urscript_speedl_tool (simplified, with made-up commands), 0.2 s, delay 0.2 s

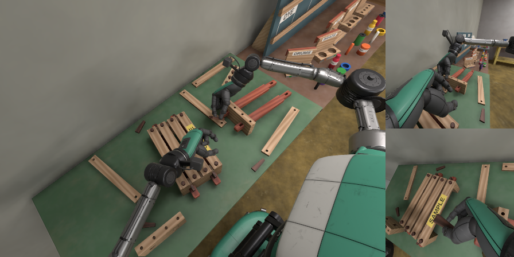R 58 655 454, -19 55 -81, -65 55 53, 5, tips 16 32 124, 16 60 126, 6 45 63, -10 43 56, -22 42 51. L 35 599 302, 67 72 16, -2 24 -97, 11, tips 15 -28 124, 15 -65 126, 6 -44 74, -10 -41 66, -21 -39 60. Base. Camera 828, -5 85 52, 100 6 0

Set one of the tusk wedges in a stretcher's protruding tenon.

right: speedl(in_tool([0.045, -0.101, 0.157, 0.53, 0.26, -0.46]), a=5)
right: rq_move(255)
right: set_thumb([0.000, 0.000, 0.000])
right: set_index([0.000, 0.000, 0.000])
right: set_middle([0.000, 0.000, 0.000])
right: set_ring([0.000, 0.000, 0.000])
right: set_little([0.000, 0.000, 0.000])
left: speedl(in_tool([0.000, 0.000, 0.000, 0.00, 0.00, 0.00]), a=5)
left: rq_move(225)
left: set_thumb([0.000, 0.000, 0.000])
left: set_index([0.000, 0.000, 0.000])
left: set_middle([0.000, 0.000, 0.000])
left: set_ring([0.000, 0.000, 0.000])
left: set_little([0.000, 0.000, 0.000])
set_base([0.000, 0.000, 0.00])
